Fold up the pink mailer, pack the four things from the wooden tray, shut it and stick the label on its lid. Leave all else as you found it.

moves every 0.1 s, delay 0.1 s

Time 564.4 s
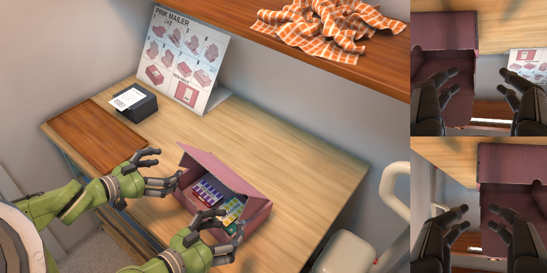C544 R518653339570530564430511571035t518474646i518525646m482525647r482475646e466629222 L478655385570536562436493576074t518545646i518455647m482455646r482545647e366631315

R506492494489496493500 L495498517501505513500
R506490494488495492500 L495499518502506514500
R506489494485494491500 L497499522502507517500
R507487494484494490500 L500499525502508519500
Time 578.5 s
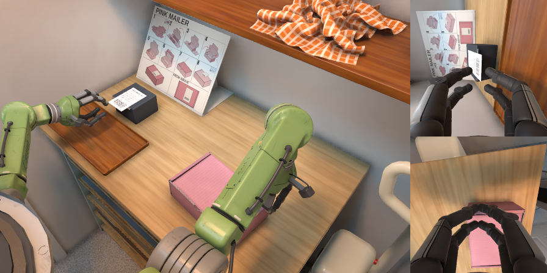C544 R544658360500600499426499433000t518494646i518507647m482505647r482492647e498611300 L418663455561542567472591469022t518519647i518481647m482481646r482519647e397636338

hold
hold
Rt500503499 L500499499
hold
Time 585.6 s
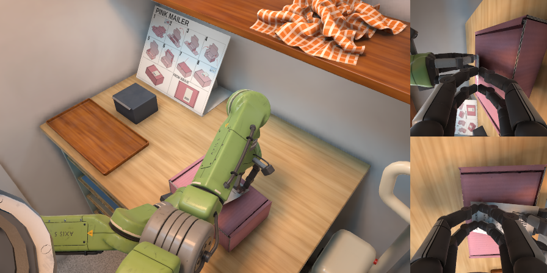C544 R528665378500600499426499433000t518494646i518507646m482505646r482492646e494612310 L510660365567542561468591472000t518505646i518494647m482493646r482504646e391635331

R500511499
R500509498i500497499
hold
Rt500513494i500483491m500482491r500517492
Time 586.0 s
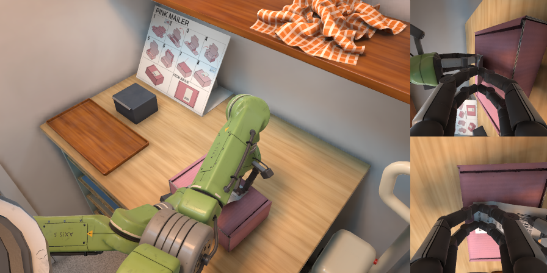C544 R528667378500600500426500433000t518494645i518507646m482505645r482492645e494613310 L510660365567542560468591472000t518505647i518494647m482493646r482505646e391635331

Rt500523487i500469480m500469480r500530481 L500499499
R499508498t500527483i500463473m500463473r500536474 Lt500503499i500498500m500498500r500503500
hold
Ri500462474r500536475 Lt500503499m500497500
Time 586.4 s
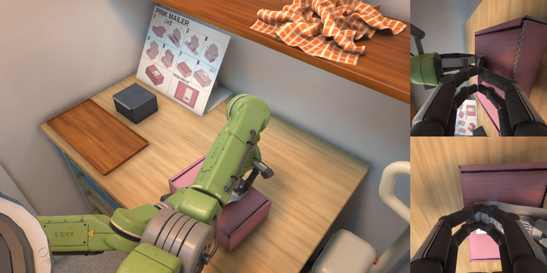C544 R528667379501600500426500433000t518497644i518506645m482504644r482494644e494613310 L510660365567543561468590472000t518507646i518493647m482492646r482506646e391635331

Rm500464474 Lt500503500i500497500r500503500
Rt500526484 Lt500504500m500497500
Li500497500r500503500
Rt500527484i500462474m500463474 Lt500504500m500497500
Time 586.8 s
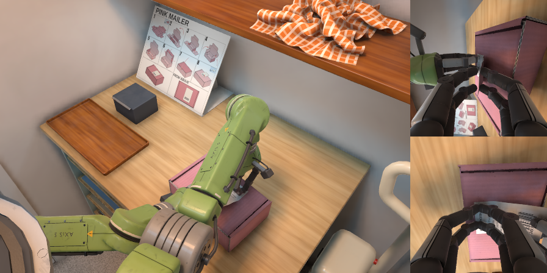C544 R528667379501600500426500433000t518497645i518506645m482503645r482494644e494613310 L510660365567542561468591472005t518511646i518490647m482489646r482510646e391635331

hold
hold
Ri500461473r500537475
Lt500506501i500497500m500497500r500503500
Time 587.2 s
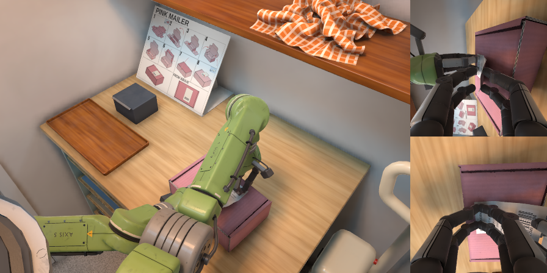C544 R528667379501600500426501433000t518497645i518506645m482503645r482494645e494613310 L510660365567542561468591472009t518514646i518489647m482487646r482511646e391635331

hold
Lt501506501
Rm500463473r500537474 Lt501506500i500497500m500497500r500503499
L499498499t501506500i500497500m500497500
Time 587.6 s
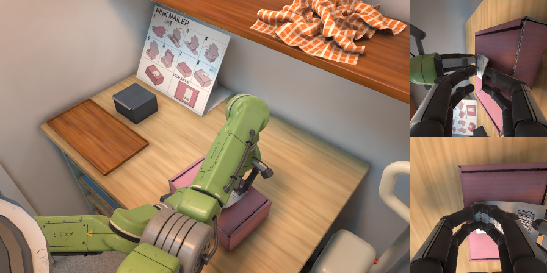C544 R528667379501600500426501433000t518497645i518506646m482503645r482494645e494613310 L510660365567542560468591472017t518519647i518486647m482484646r482516647e391635331

L497497497t500506500i500496500m500497500r500503500
L495498496t500507500i500496500m500497500r500504500
L494498494t500507500r500504500
L493498493t500505500r500504500
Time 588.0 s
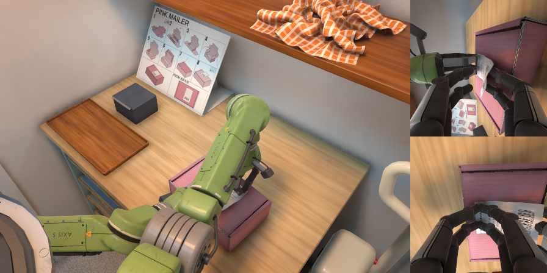C544 R528667379501600500426500433000t518497645i518506646m482503645r482494645e494613310 L509659364567542561468591472030t518528647i518482647m482481646r482523647e390635331

L491499492t500500501r500504500
L490499491t500496500r500503499
L490499491i500499500r500503499
L490500491t500499500m500499501
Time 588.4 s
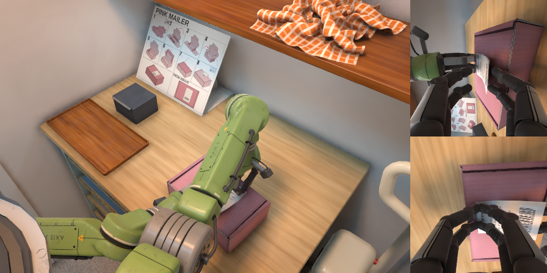C544 R528667379501600500426500433000t518497645i518506646m482503645r482494645e494613310 L506659361567542561468591472032t518529648i518481647m482480646r482527647e387635332

L489501490t500501500i500499500
L492501493
Lt500501499i500499499
hold
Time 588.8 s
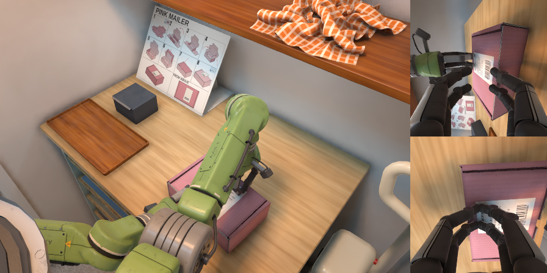C544 R528667379501600500426500433000t518497645i518506646m482503645r482494645e494613310 L502659358567542560468591472033t518529647i518480647m482479647r482529647e384634333

hold
hold
L500500500
L491503500500499500500t500495500i500504500m500504500r500494500
R499507497500499501500 L476509501500498500500t500489500r500488500
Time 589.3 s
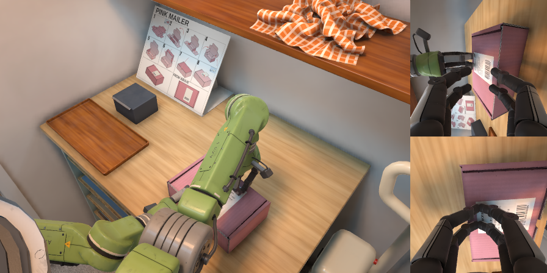C544 R528667379501600500426500433000t518497645i518506646m482503645r482494645e494613310 L500659358567542561468591472032t518528646i518480646m482479647r482528647e383634333

L468519505500498500500t500494500i500501500m500501500r500495500
R499507497500499500500 L470529511t500496499i500507498m500508498r500494498
R498506496 L478534514t500498500i500501500m500501500r500497500
R498505496500499501500 L487531513t500499500i500501500m500502500r500497500
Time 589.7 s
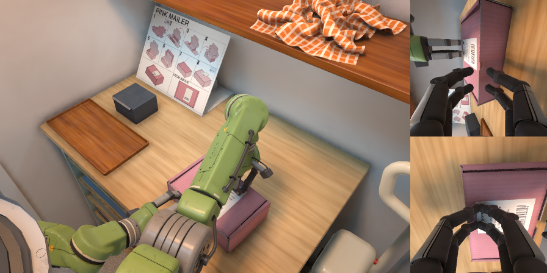C544 R527667378501600500427501432000t518497645i518506646m482503645r482494645e493613310 L488670362566542562469591471019t518520646i518485645m482485646r482519646e372632335

R495505494m500462473 L496522510t500495499i500504499m500505498r500493498
R490506489499499501500t500523486i500466478m500467478r500533479 L502512507t500499500i500499501m500498500r500499500
R485506484m500468478 L504505504t500499500i500502500m500501500r500498500
R481506480i500465477m500467477r500534478 Lt500496499i500506498m500505498r500494498
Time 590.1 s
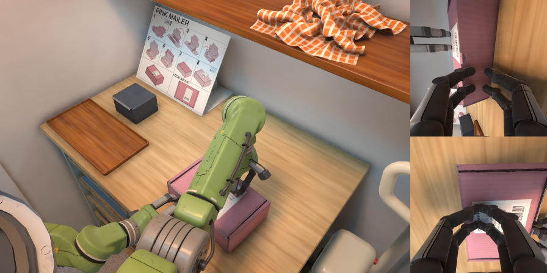C544 R524667376501600500427501431000t518497646i518506646m482503646r482494645e491615307 L488677365566542562469591471016t518518646i518485646m482485646r482516646e372633333

R479506479t500524485i500464476m500466476r500535477 Lt500501500i500499500m500499500r500500501
R478506479t500525484i500463475m500465475r500536476 Lt500500501i500496501m500496501r500502501
R479506479t500526484i500462474m500464474r500537475
R480506479t501527483i500461473m500464473r500537474
